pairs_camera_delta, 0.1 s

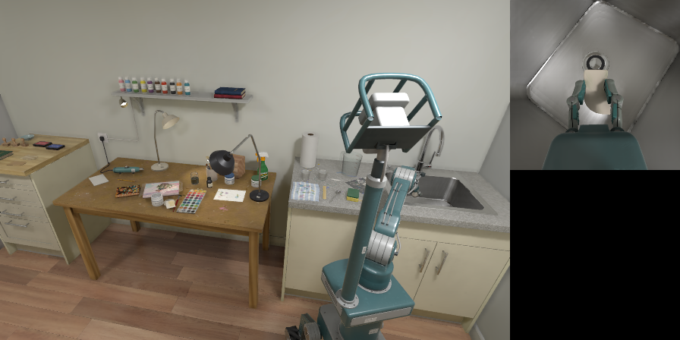R 1002 140 1713, 66 45 60, 44 41 -80, 29. Base. Camera 1806, 1 -88 -47

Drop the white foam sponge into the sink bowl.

position x=+2 y=+4 z=+3 rotation rx=+0.1 ry=+0.0 rz=-0.1 grip=-1 | base forward=+0 left=+0 turn_left=+0.0
